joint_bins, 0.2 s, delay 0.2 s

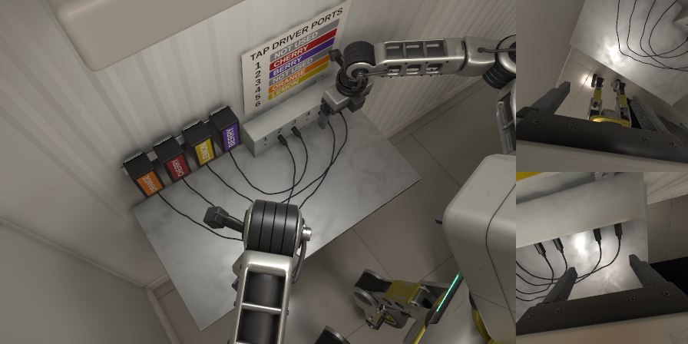R joints 110 51 -114 90 -77 82 -127, 487 -288 120, 1 0 -100, -29 -96 0, 95. L joints 138 38 -106 100 -51 98 -120, 374 152 326, 0 0 -100, 0 -100 0, 110. Torso joints 427. Base. Camera 314 254 967, 25 -31 -92, -78 -63 0

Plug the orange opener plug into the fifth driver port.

133 132 130 139 129 133 135 255 128 128 128 128 128 128 128 255 128 128 128 128
